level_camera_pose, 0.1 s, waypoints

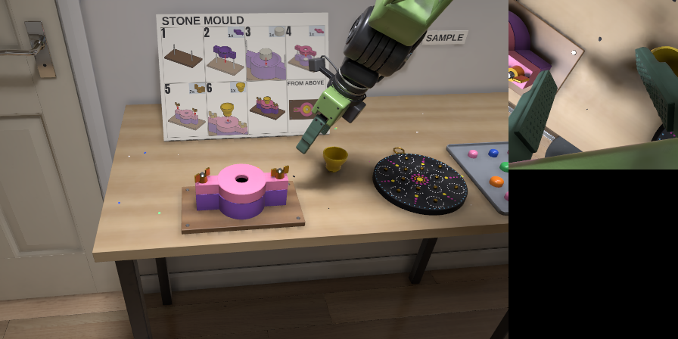R 133 483 747, -32 92 21, 56 1 83, 78. Base. Camera 605, 2 60 80, 100 -3 0
R533621437468592521556501583078 B500500500

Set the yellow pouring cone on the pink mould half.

R536621439465590527561500579078
